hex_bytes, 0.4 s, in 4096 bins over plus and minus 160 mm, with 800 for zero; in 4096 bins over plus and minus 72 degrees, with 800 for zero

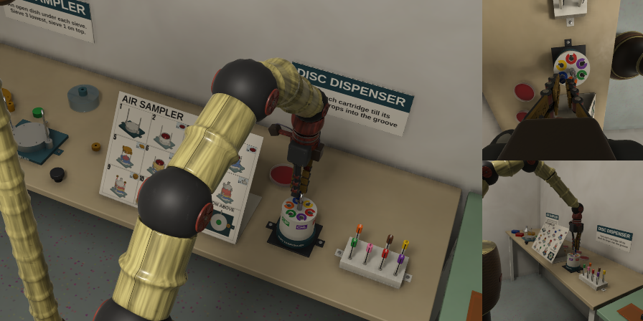R 205 1174 1141, 1 100 1, -43 1 -90, 13. Base. Camera 2105, 3 69 72, 100 -5 0

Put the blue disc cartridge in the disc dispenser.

80480787B7FC800800CA3800800800
